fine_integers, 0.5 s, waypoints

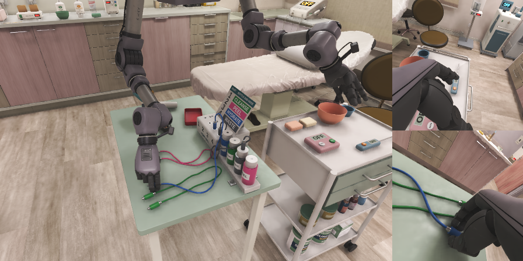R 407 -437 16, 0 -2 -100, 88 -47 0, 16, tips 14 31 124, 22 63 126, 5 62 125, -12 42 57, -28 39 52. L 695 177 262, 70 -7 -71, 15 -96 25, 96, tips 15 12 123, 26 -105 124, 5 -106 125, -16 -106 122, -40 -102 103. Base. Camera 947 -662 623, -67 49 -57, 59 81 0
40725,-43712,1607,26832,16128,-191,1647,1436,3104,12386,2183,6265,12587,500,6236,12518,-1165,4166,5655,-2757,3945,5220,69477,17722,26231,27314,3546,11079,9600,1502,1197,12309,2592,-10542,12444,500,-10619,12530,-1612,-10640,12166,-3973,-10205,10317,0,0,0

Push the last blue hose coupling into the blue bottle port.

40887,-43830,1407,26733,16364,-199,2347,1443,2749,12403,2257,6640,12543,500,6647,12477,-1142,3992,6556,-2742,3791,5845,69447,17742,26258,27315,3545,11080,9600,1500,1195,12310,2592,-10540,12445,500,-10616,12531,-1612,-10641,12165,-3973,-10204,10318,11,21,0
